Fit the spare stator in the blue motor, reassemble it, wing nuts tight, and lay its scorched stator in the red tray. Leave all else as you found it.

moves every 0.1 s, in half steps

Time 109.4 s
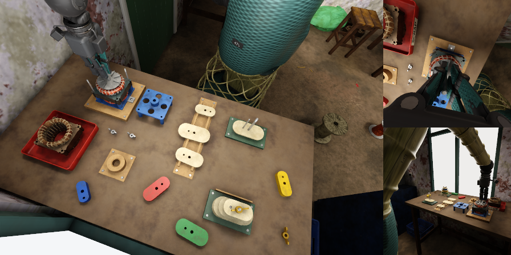C563 R435624360500600499532501595016e490514453

hold
R500498500
R500498500
hold
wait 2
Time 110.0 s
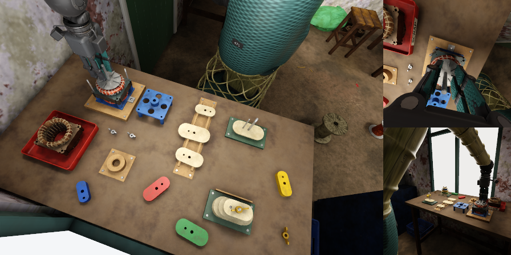C563 R435624360500600499532501595029e490513453

R502476501
R503452499
R503430499
R507424499502500501526e514486519
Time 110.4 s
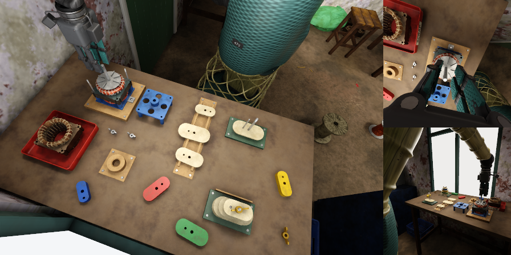C563 R435612360500600499532501595030e493511455

R522442494e519488512
R542468487e528488501
R567494478e539486490
R585512472
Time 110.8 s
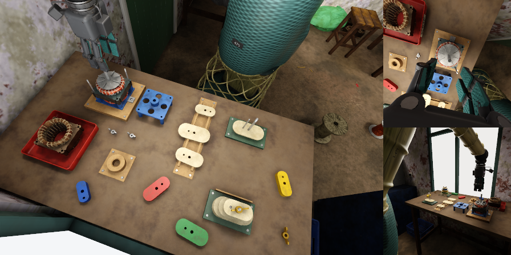C563 R446607356500600500532500595055e499508456

R592528470
R592538470
R587548473
R580558474
